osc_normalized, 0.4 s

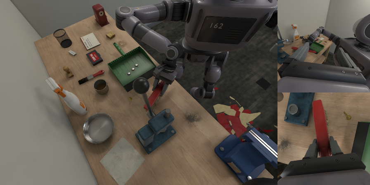R 467 -286 76, 43 -20 -88, -39 -92 2, 40. L 375 71 359, -30 -95 -7, -95 30 2, 94. Camera 811 -291 692, -45 -13 -88, -18 98 -6

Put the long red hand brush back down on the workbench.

[0.043, 0.564, -0.006, -0.002, -0.015, -0.178, 0.37, 0.000, 0.000, 0.000, 0.000, 0.000, 0.000, -1.00]
